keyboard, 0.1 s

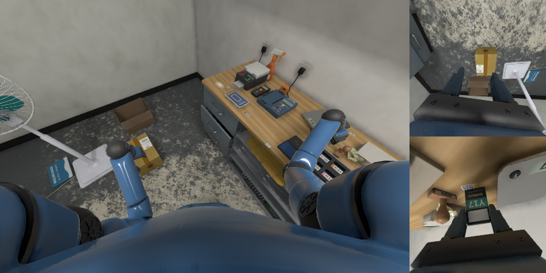R 727 620 408, 71 70 5, -7 0 100, 51. L -362 686 304, -12 95 27, -92 0 -39, 59. Base. Camera 690, 0 84 54, 100 0 0

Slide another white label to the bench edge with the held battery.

R> a11 s1 e1 x7
